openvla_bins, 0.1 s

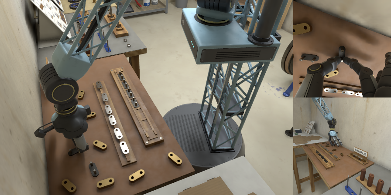R -232 158 783, -3 70 71, -59 -59 55, 4, tips 0 -15 176, 30 124 158, 0 12 178, -30 122 159. Camera 672, -1 -74 -67

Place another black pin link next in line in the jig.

128 128 128 128 128 128 0 128 129 128 128 126 129 128 127 127 128 125 130
